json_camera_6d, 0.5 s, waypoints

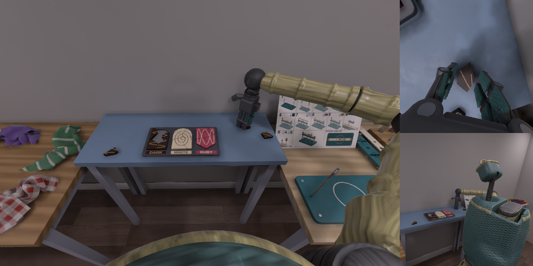R 225 -53 836, 0 72 69, 67 -51 54, 48. Head -16 44. Camera 570, 0 -72 -69
{"arm": {"position": [0.225, -0.053, 0.836], "rotation": [-0.745, -0.463, 0.481, 0.668, -0.512, 0.540], "gripper": 0.048}, "head": [-0.281, 0.763]}

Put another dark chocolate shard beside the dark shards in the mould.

{"arm": {"position": [0.225, -0.052, 0.837], "rotation": [-0.744, -0.465, 0.481, 0.669, -0.512, 0.539], "gripper": 0.043}, "head": [-0.280, 0.763]}
